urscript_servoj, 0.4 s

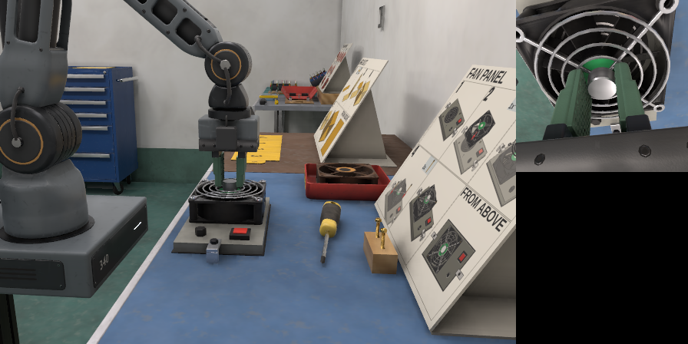R joints -1 2 128 0 50 -90, 390 5 77, 0 0 -100, 100 1 0, 25. Torso joints 398. Base. Camera 503 -768 288, -8 97 -25, 100 9 1
servoj([-0.0135, 0.0406, 2.2275, 0.0019, 0.8731, -1.5689])
rq_move(188)
set_torso([0.398])
set_base([0.000, 0.000, 0.0000])

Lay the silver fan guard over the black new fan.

servoj([-0.0170, 0.0369, 2.2365, 0.0021, 0.8678, -1.5622])
rq_move(209)
set_base([0.000, 0.000, 0.0001])
